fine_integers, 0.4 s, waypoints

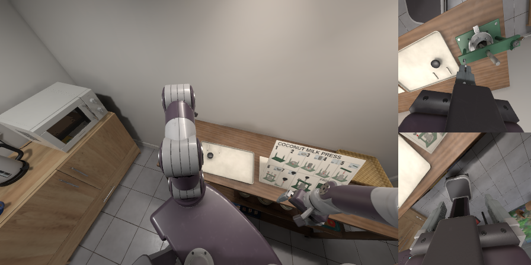R 321 -139 264, 0 0 -100, 0 -100 0, 94. L 270 465 197, 0 0 -100, 4 100 0, 3. Base. Head 47 52. Camera -8 56 873, 42 45 -79, 73 -68 0
32086,-13891,26437,31399,0,-28,9400,26996,46547,19675,-635,-31404,55,269,0,0,0,8205,9092

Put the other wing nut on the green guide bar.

32100,-13874,26436,31402,0,-11,9400,27174,46442,17162,-638,-31408,47,0,-5,5,0,8199,9091
